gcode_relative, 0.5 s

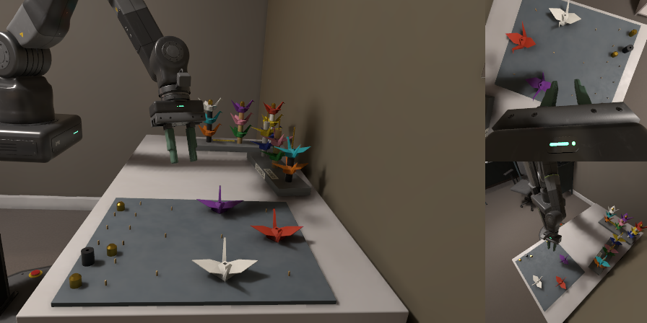R 538 -307 154, 19 -38 -91, -90 -43 -1, 33. Base. Camera 598 -1026 381, 9 95 -31, 99 -7 7

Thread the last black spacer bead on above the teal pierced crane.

G91 G1 X-73.5 Y-90.7 Z-22.1 A0.2 B0.4 C-17.2 S32.6
